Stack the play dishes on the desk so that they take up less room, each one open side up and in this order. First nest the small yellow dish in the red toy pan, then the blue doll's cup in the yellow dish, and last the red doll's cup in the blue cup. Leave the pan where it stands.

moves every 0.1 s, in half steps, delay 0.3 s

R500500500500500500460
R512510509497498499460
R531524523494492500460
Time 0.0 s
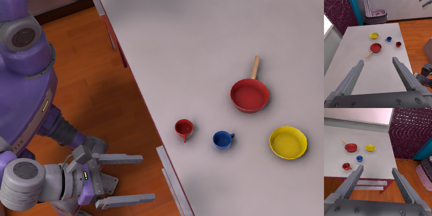C558 R473701331581554523530495405080e347624371 L502686476534564431410503457080e399627457

R554538538489488500460
R571548549487484500460
R577554555487482498468
R580558557485482499500
R580558557485482499500
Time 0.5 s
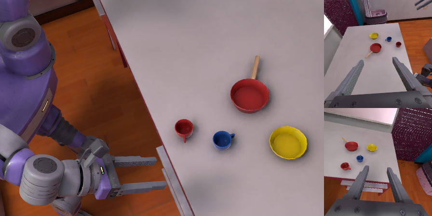C558 R481707337580555524536490407043e351625368 L502686476534564431410503457080e399627457

R580556557485482499500
R577556555485480499500
R577556555485480501500
R579558555485482501500
R579556555485482499500
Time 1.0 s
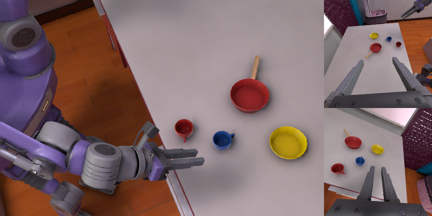C558 R502722352576558530550477417018e372631361 L502686476534564431410503457080e398627457

R577556555485482499500
R577556555485482499500
R577558555485482499500
R579558555485482499500
R576554554485482499500
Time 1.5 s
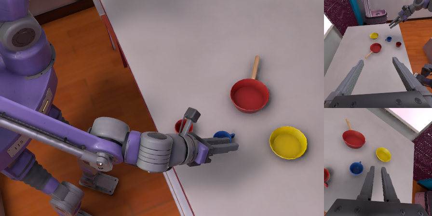C558 R525739368570563534565466432018e396646360 L502686476534564431410503457080e398627457

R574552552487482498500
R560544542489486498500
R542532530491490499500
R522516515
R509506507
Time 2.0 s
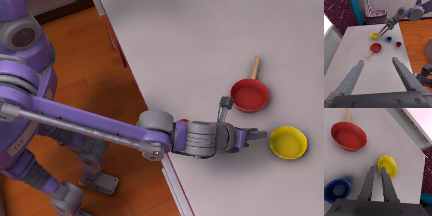C558 R544752381565567537574458447018e411662364 L502686476534564431410503457080e398627457

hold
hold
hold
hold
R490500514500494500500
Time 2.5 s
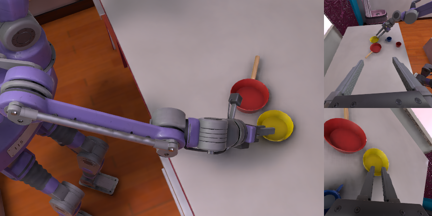C558 R548755384564568537575456450018e415670366 L502686476534564431410503457080e399627457

R478500529500486500500
R470500542500482500500
R469500543500480500500
R475500537500484500500
R483500525500488500500
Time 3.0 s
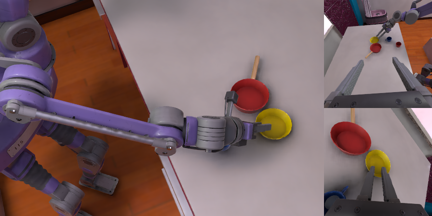C558 R544755389561568542579456457018e414668366 L502686476534564431410503457080e399627457

R490500514
hold
hold
hold
R505512507
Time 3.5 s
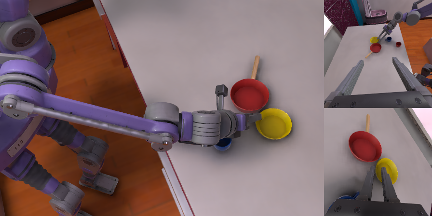C558 R540755395557568547582456464018e414667367 L502686476534564431410503457080e399627457

R509524514
R514530514
R515528507500500500496
R511520502
R507512502
R504506501500500500496
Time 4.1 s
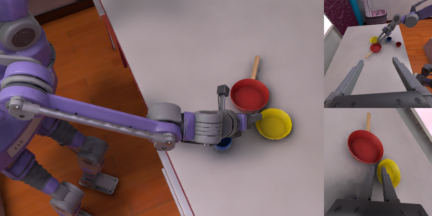C558 R542760397557568547582456464018e416672368 L502686476534564431410503457080e399627457

hold
R500500500500500500497
hold
R500500500500500500497
hold
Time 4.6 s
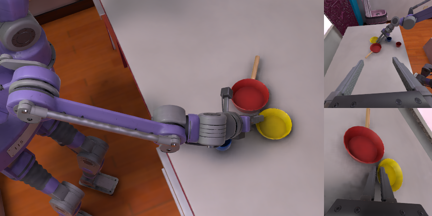C558 R544762397557568547582456464005e417673369 L502686476534564431410503457080e399627457

hold
R497476503
R495452510
R490432520501504504505
R485424531505508507500
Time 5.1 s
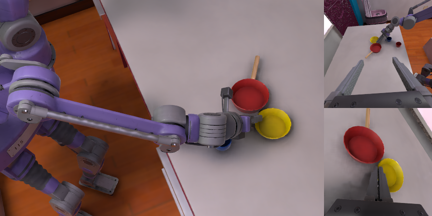C558 R544762397557568547582456464002e417672369 L502686476534564431410503457080e399627457

R479436543509512514500
R478458550513518519500
R478474552511518519500
R478484546510516518500
R483492536509514514500
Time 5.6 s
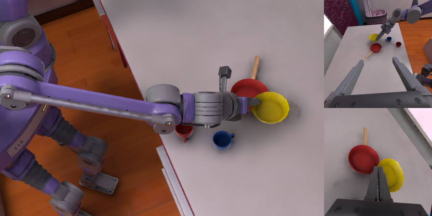C558 R540746405555570546583464456002e411661372 L502686476534564431410503457080e399627457

R489494523508510510500
hold
hold
hold
hold
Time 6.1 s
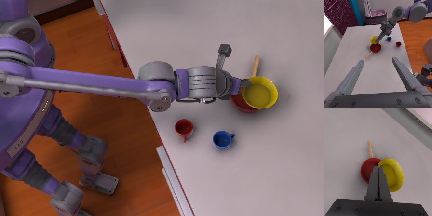C558 R536742415551573546580479444002e408658375 L502686476534564431410503457080e399627457

R493508515
R486518533499498503500
R482530538
R484540533
R490544520501500502500
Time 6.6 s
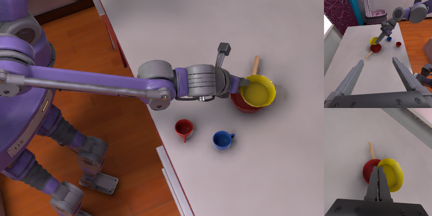C558 R534744418551573546580480444002e409659377 L502686476534564431410503457080e399627457

R496542508
R500536500
R499526498500500500512
R500516500
hold
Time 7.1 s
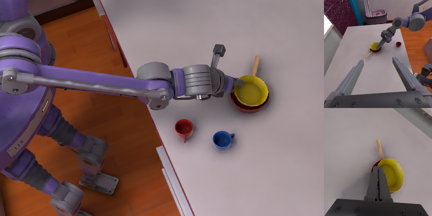C558 R532754422549574546581481444002e411662379 L502686476534564431410503457080e399627457

R500502500
hold
hold
hold
hold
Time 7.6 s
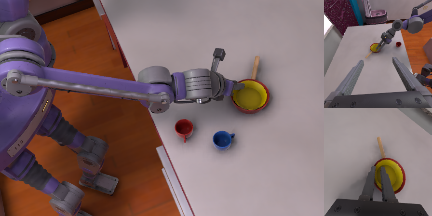C558 R532757422549574546581481444014e412663379 L502686476534564431410503457080e399627457

hold
R497476497
R492452490500500500540
R483442470503508501540
R475450447507518502540
R469474430509526501540
R466498421511532502536
R466508417512534504500
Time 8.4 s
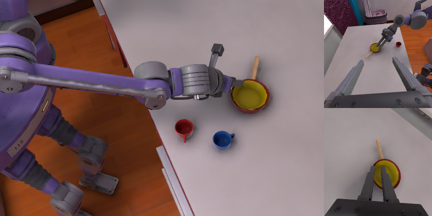C558 R530747418551573545579482441031e406655376 L502686476534564431410502457080e399627457

R466510417512534504500
R464512415510534503500
R464514415510534503500
R466514421510532503500
R468512429510528503500
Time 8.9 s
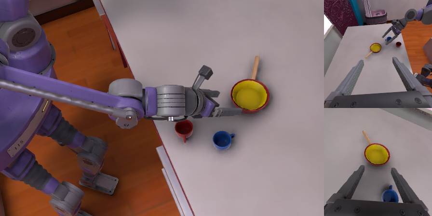C558 R521746399560571537561490421074e399648371 L502686476534564431410502457080e399627457

R476510445508522504500
R485506463505516502500
R493504481
hold
R500500500
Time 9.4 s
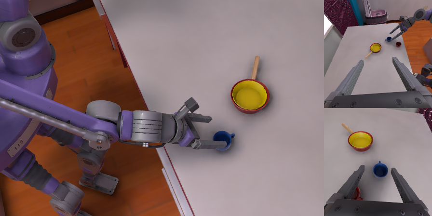C558 R512750379567569526536500407074e394643366 L502686476534564431410503457080e399627457

hold
R501502502500500500496
R510514503
R519526506
R522532509
R522532509
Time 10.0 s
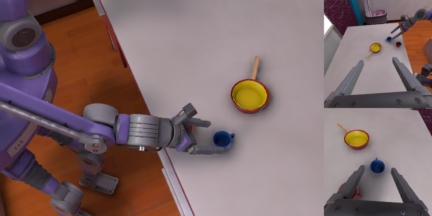C558 R512751377568569525534500406074e394644365 L502686476534564431410503457080e399627457

R520528508
R515524505500500500496
R512518504
R507510502500500500496
R504504501
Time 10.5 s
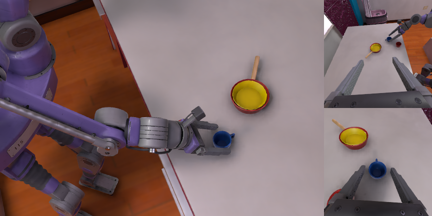C558 R517758379568569525534500406070e400649366 L502686476534564431410503457080e399627457

R500502500500500500496
hold
R500500500500500500496
hold
R500500500500500500496
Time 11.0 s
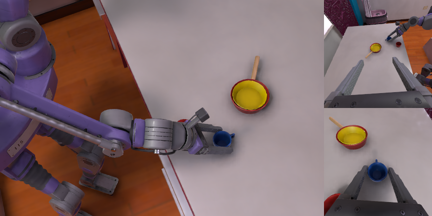C558 R519760380568569525534500406058e403652366 L502686476534564431410503457080e399627457

hold
R500500500500500500496
hold
R500498500500500500496
R501480504
R505458507
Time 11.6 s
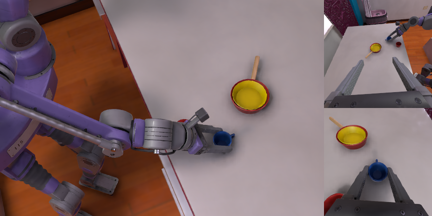C558 R519760380568569525534500406050e403652366 L502686476534564431410503457080e399627457

R511436519500500500505
R520426531500498500500
R533440552500494500500
R544464569499492498500
R550486580499492498500
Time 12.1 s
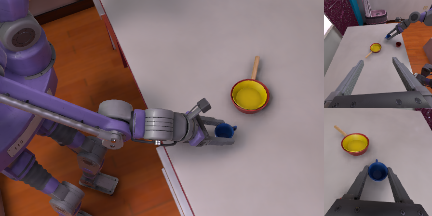C558 R521748384567570525535500406050e398646368 L502686476534564431410503457080e399627457

R550500582502492499500
R548508576502492499500
R544510569500492500500
R532508554500494500500
R522506537499496498500
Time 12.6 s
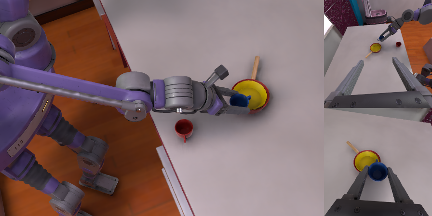C558 R532744401565570530541500409050e402650373 L502686476534564431410503457080e399627457

R510504518
R504500505
hold
hold
R508514512
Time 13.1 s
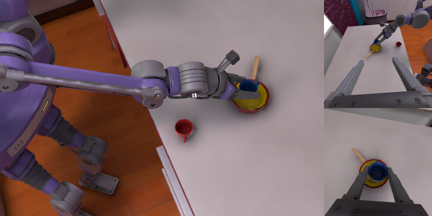C558 R539746412565569532545499411050e408657378 L502686476534564431410503457080e399627457

R517530524
R516542522
R508546512
R501540504
R498530501501500502510
R500518500501500502507
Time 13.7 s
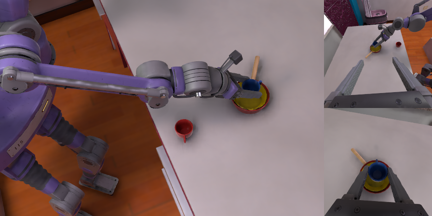C558 R542752415565569532545499410050e412664380 L502686476534564431410502457080e399627457

R500508500
R500502500
hold
hold
hold
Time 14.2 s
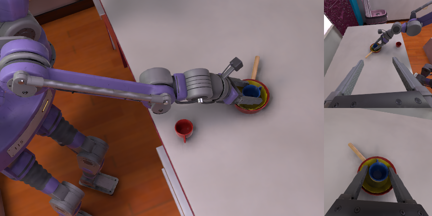C558 R542758416564569532545500410057e413666380 L502686476534564431410503457080e399627457

hold
R495472498
R487444494500498500517
R461438480500496500500
R434450464500494500500
R413472452500492500500
R403492448500492500500
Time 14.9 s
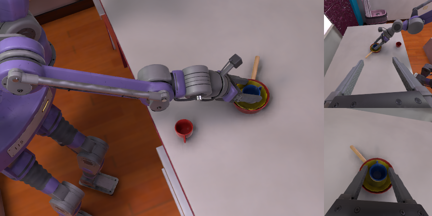C558 R540751415564570533545500411064e409659378 L502686476534564431410502457080e399627457

R401504448500492500500
R400508446500490500500
R400510446501490502500
R400510446501490502500
R403514449500490500500
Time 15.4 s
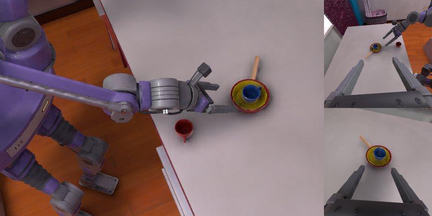C558 R516746402562569537551500414074e394643371 L502686476534564431410502457080e399627457

R411514453500492500500
R432512465499494503500
R455508476499496503500
R479506488
R494502496500498500500
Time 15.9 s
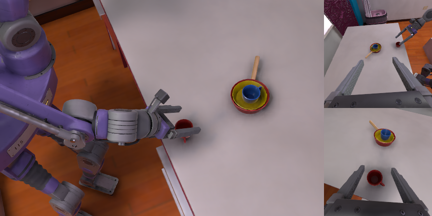C558 R491749389559569542558500419074e384637366 L502686476534564431410503457080e399627457

hold
hold
R508514506500500500496
R515528514
R521534516
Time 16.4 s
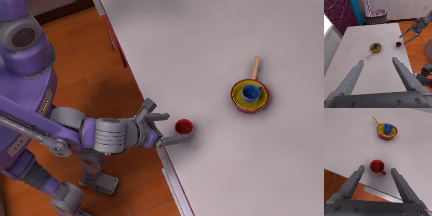C558 R487750387558569543560500420074e383636365 L502686476534564431410503457080e399627457

R520532514500500500496
R517528511
R512522511500500500496
R509516507
R506512506500500500496
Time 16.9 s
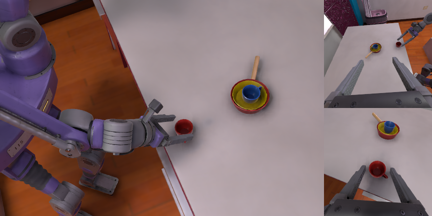C558 R490756389558569543560500420068e390641365 L502686476534564431410503457080e399627457

hold
R500502500500500500496
hold
R500500500500500500496
hold
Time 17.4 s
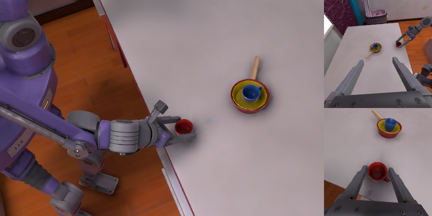C558 R493760391558569543560500420056e394644366 L502686476534564431410503457080e399627457

R500500500500500500496
hold
R502490499
R505470502500500500496
R513448508
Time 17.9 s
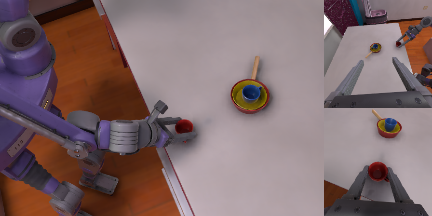C558 R493760391558569543560500420050e394644366 L502686476534564431410503457080e399627457

R526430514500502500505
R546428522
R565444532500504500500
R580464540
R587480541499506498500
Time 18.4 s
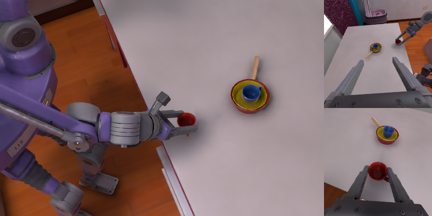C558 R496750393558569543559500420050e388639367 L502686476534564431410503457080e399627457

R589490543501506497500
R590494544501506497500
R587498541
R582500539500504500500
R569502533500506500500
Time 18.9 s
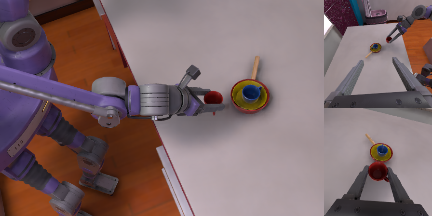C558 R518741404560569540556500417050e397645372 L502686476534564431410503457080e398627457

R550502527
R531502515
R513500506
hold
R500500500
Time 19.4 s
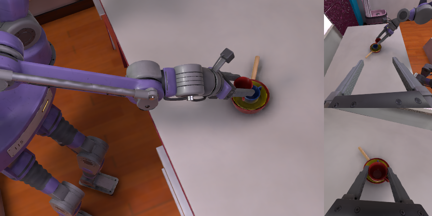C558 R536741412561570538553500415050e405654376 L502686476534564431410503457080e398627457

hold
R505504502
R514514510
R521526516
R517534513
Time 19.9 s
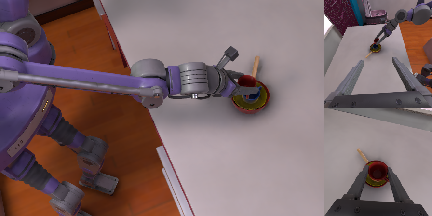C558 R538742413561569538553500415050e407656376 L502686476534564431410503457080e399627457

R509536507
R503530501
R500520500500500500514
R499512498
R500506500
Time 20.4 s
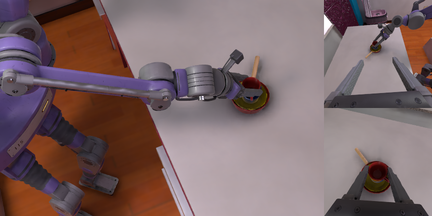C558 R541749416561569538553500415050e411662378 L502686476534564431410503457080e399627457

hold
hold
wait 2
R497476497
R491450493500500500516
R476430485
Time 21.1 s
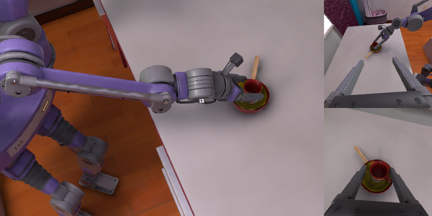C558 R541751416561569538553500415064e412663378 L502686476534564431410503457080e399627457

R460424476
R443430465
R432442458
R431450456
R437456459
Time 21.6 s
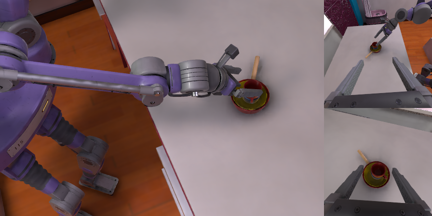C558 R535736412561569538553500415080e401650375 L502686476534564431410502457080e399627457

R451466469
R467478480
R486490490
hold
hold
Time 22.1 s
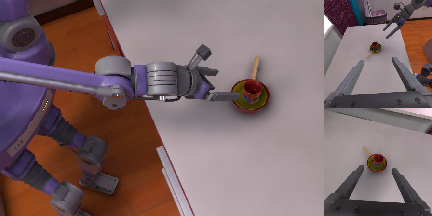C558 R519725402561569538553500415080e387638371 L502686476534564431410503457080e399627457

hold
hold
hold
hold
hold
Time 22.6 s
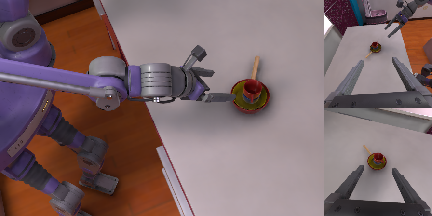C558 R518724401561569538553500415080e386638371 L502686476534564431410503457080e399627457

hold
hold
hold
hold
hold
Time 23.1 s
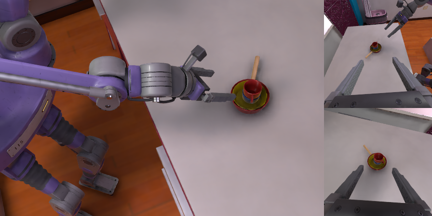C558 R518724401561569538553500415080e386638371 L502686476534564431410503457080e399627457

done
